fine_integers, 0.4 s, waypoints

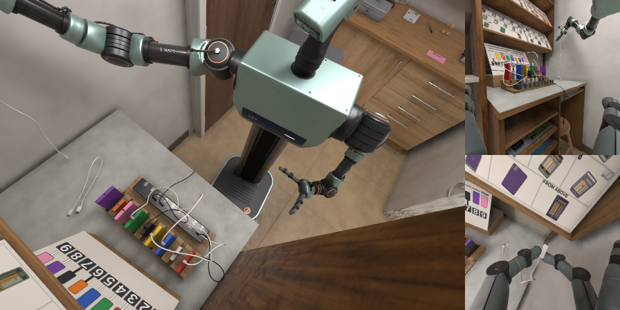R 539 -693 1387, 73 -6 -68, 26 -89 37, 47, tips 0 -10 144, 12 104 128, -12 6 143. L 165 169 947, 56 -80 20, -81 -58 -5, 126, tips 0 96 132, 12 -103 128, -12 -103 128. Base. Camera 571 8 1848, -43 -11 -90, -48 87 12
53897,-69303,138748,26099,5802,11219,4746,0,-995,14374,1151,10364,12824,-1152,557,14340,16515,16900,94721,14395,-7965,18069,12610,0,9612,13243,1151,-10331,12796,-1152,-10331,12796,0,0,0

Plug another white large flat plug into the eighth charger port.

53535,-69082,143278,25566,6287,11526,3280,0,232,13764,1152,10361,12829,-1151,-792,13679,16493,16899,94724,14374,-7953,18082,12610,0,9604,13249,1152,-10338,12788,-1152,-10337,12788,-1,-20,-3
